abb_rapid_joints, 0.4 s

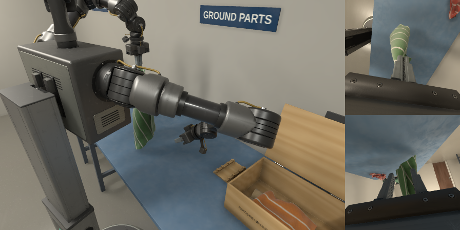R joints 62 66 -99 119 -25 7 48, 388 -214 188, 9 76 -64, -99 12 1, 38. L joints 131 14 -109 113 -67 33 87, 446 99 477, 0 1 -100, 98 -20 -1, 2. Torso joints 939. Base. Camera -294 -711 803, 68 54 -49, 62 -79 -1
T_ROB_R: MoveAbsJ [61.8,65.6,-99.0,118.7,-24.7,6.8,47.6], vmax, fine, tool0;
T_ROB_R: g_MoveTo 37.7;
T_ROB_L: MoveAbsJ [130.8,14.4,-109.2,112.7,-67.0,33.4,86.6], vmax, fine, tool0;
T_ROB_L: g_MoveTo 2.3;
Set_torso [939.2];
Set_base [0.0,0.0,0.0];

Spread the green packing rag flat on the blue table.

T_ROB_R: MoveAbsJ [61.7,65.5,-99.0,118.6,-24.7,6.8,47.6], vmax, fine, tool0;
T_ROB_L: MoveAbsJ [133.1,9.1,-106.8,107.2,-67.4,37.6,85.2], vmax, fine, tool0;
T_ROB_L: g_MoveTo 0.0;
Set_base [0.1,0.0,0.0];
